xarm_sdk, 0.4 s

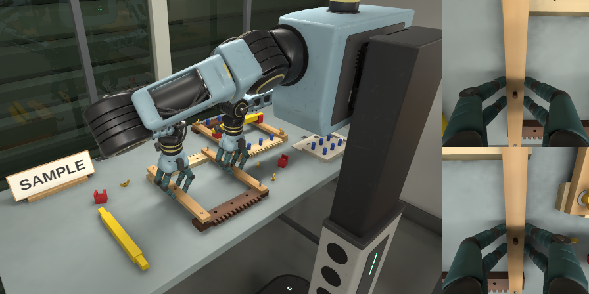R 320 62 32, 0 0 -100, -3 -100 0, 21, tips 19 -18 130, 19 19 130, -19 19 130, -19 -19 130. L 329 281 43, -1 0 -100, -4 -100 0, 21, tips 19 18 129, 19 -19 130, -19 -19 130, -19 18 130. Base. Camera -344 686 641, 65 -56 -50, -65 -76 1
right.set_servo_cartesian([320.1, 62.3, 32.2, -179.9, -0.1, -1.8])
right.set_gripper_position(160)
right.move_thumb(18.7, -18.4, 129.7)
right.move_index(18.6, 18.8, 130.3)
right.move_middle(-18.6, 18.6, 130.2)
right.move_ring(-18.6, -18.5, 130.1)
left.set_servo_cartesian([329.0, 281.5, 43.2, 179.9, 0.7, -2.1])
left.set_gripper_position(158)
left.move_thumb(18.7, 18.2, 129.5)
left.move_index(18.6, -18.8, 130.0)
left.move_middle(-18.6, -18.8, 130.1)
left.move_ring(-18.6, 18.4, 130.1)
base.move(0.0, 0.0, 0.0)

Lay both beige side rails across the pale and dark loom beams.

right.set_servo_cartesian([320.1, 62.3, 32.3, -179.8, -0.3, -1.8])
right.set_gripper_position(46)
right.move_thumb(18.7, 5.8, 118.6)
right.move_index(18.6, -22.0, 103.4)
right.move_middle(-18.6, -21.2, 103.3)
right.move_ring(-18.6, 21.5, 104.1)
left.set_servo_cartesian([328.7, 281.3, 32.5, 179.9, 0.7, -2.1])
left.set_gripper_position(45)
left.move_thumb(18.2, -9.1, 115.8)
left.move_index(18.6, 23.2, 102.2)
left.move_middle(-18.6, 22.3, 103.0)
left.move_ring(-18.6, -22.8, 102.9)
